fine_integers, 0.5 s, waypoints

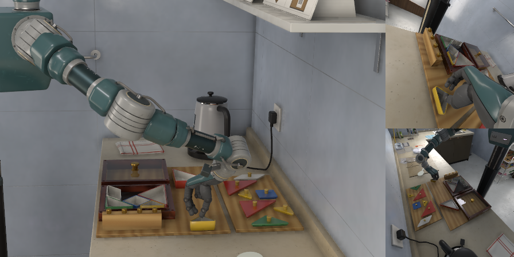R 449 -322 56, -2 3 -100, -50 87 3, 14, tips 15 33 124, 23 61 125, 6 62 125, -10 40 66, -21 39 59. Base. Camera -150 -1790 744, 35 90 -27, 93 -36 2
44867,-32229,5583,8036,-30285,-490,1361,1509,3285,12381,2348,6116,12546,593,6176,12536,-984,4042,6606,-2140,3890,5933,0,0,0

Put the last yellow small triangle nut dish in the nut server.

44863,-32175,3476,7911,-30346,-402,1375,1508,3217,12434,2345,6062,12549,591,6181,12533,-985,4045,6618,-2121,3895,5927,8,-1,0
